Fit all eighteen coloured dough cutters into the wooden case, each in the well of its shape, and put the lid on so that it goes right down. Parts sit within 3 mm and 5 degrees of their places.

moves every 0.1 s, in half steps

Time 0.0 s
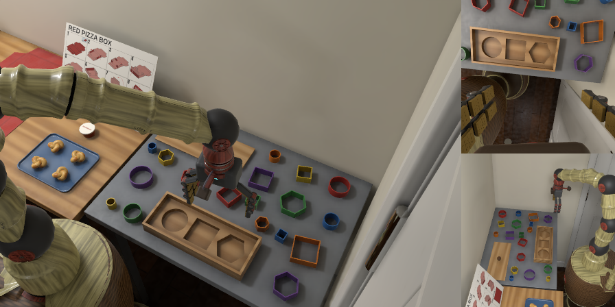C551 R498730392501600500594499465132e402621375

R497496499
R497496499 B500496500
B500487500
B500476500
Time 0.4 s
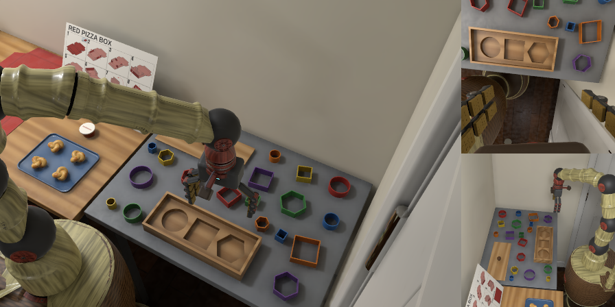C551 R501729391501600500594499465132e405621374

B500465500
B500456500
B500451500
B500449500
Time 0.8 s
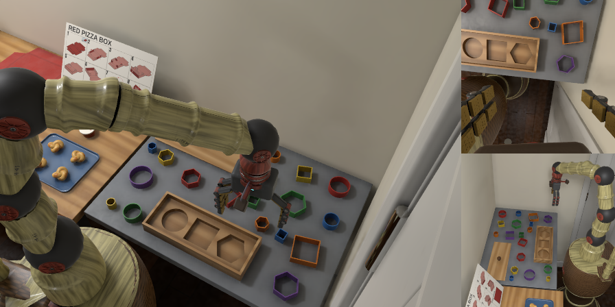C551 R520730384501600500594500465132e421621368

B500452500
B500458500
B500467500
B500478500
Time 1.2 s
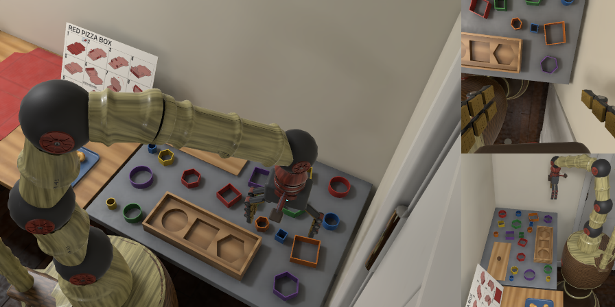C551 R535730378500600500594500465132e437621362

B500490500
hold
hold
hold
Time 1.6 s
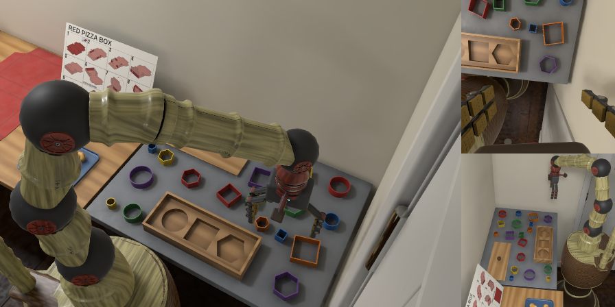C551 R535729378501600500594499465132e439621361

hold
R482508508500500500460
R454516521500500500460
R427526533500500500460
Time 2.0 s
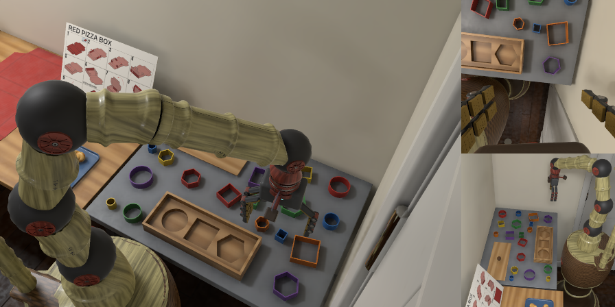C551 R528733382501600500594499465132e434620361

R413532541
R408538544
R410538543501500502460
R411538542501500502460
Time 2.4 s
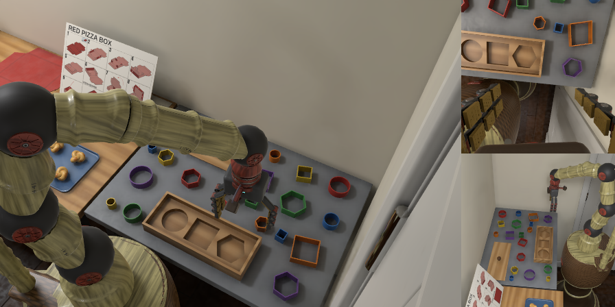C551 R509742392501600499594499465108e424620359

R412538544503498501460
R411538545503500501460
R410538543501500502460
R411538542502500504460
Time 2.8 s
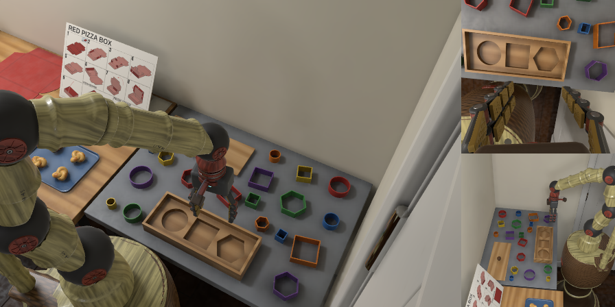C551 R492750401502600499594498465075e419621356

R412540544502500504462
R412540544
R412538544
R412538544
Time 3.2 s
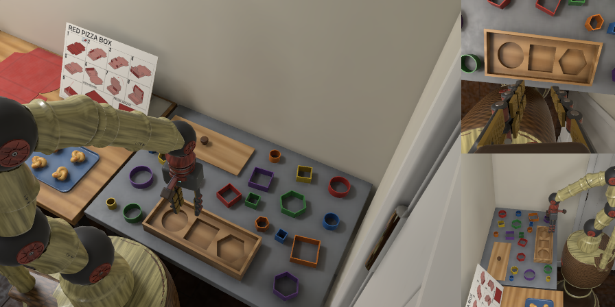C551 R473759411501600499594498465042e418622354

R412540544
R412540544
R414540543
R414540543
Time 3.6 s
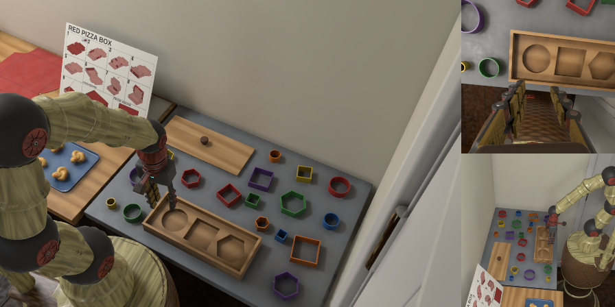C551 R454768421501600499594498465042e421623357

R414542543
R415542545
R415542545
R415542545
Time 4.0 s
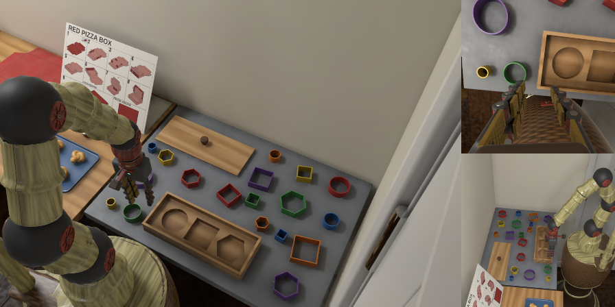C551 R434779432501600499594498465042e424626372

R414542543
R414542543
R417544544
R422544541
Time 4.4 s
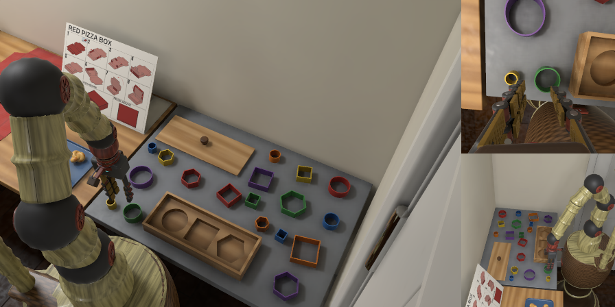C551 R415789442501600499594499465042e420630388

R432544535
R455540522
R479532512
R495516503
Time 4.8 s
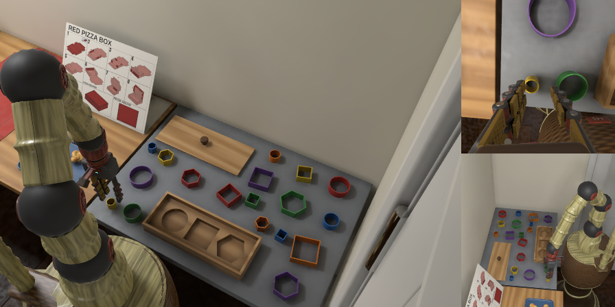C551 R409797445500600500594500465042e417635397

R500504500503500501500
hold
hold
hold
hold
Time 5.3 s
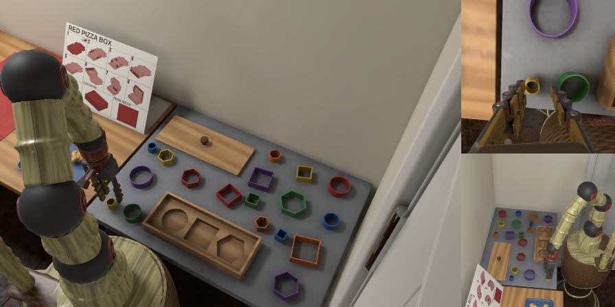C551 R409797445500600500594500465042e416635397

R503496496
R504494495
R503494496
hold
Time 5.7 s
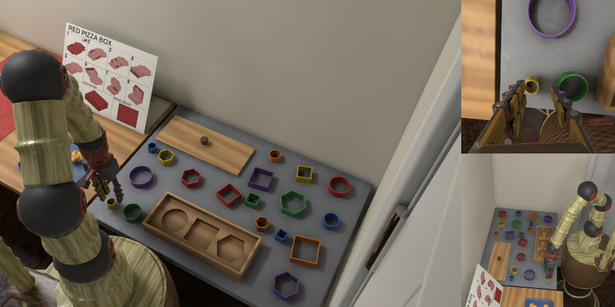C551 R409796445500600500594500465042e417634396

hold
hold
R489500501
R480502504
R484502504
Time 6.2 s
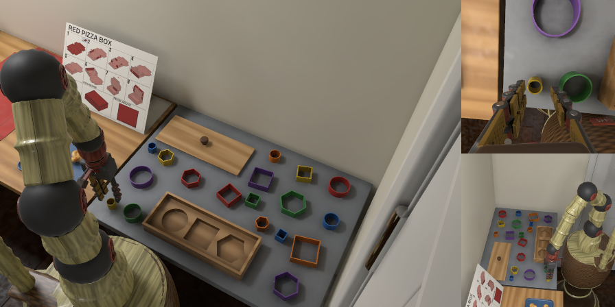C551 R407797446500600500594500465042e415635397

hold
R503498496498500501500
hold
hold
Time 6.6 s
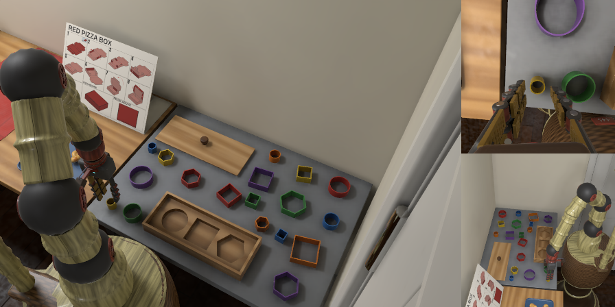C551 R406797446500600499594500465042e415635398

R499514498
R499530498
R500534500
R502526499503500501482
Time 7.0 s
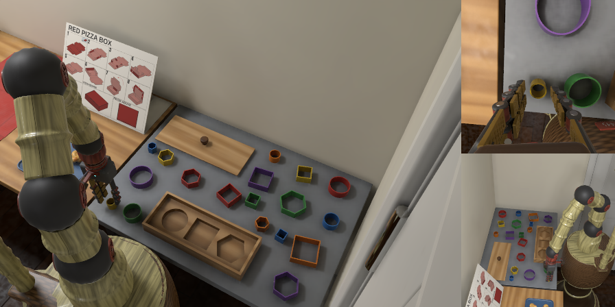C551 R406803447500600499594500465042e414639403

R502514495
hold
R501498497
hold
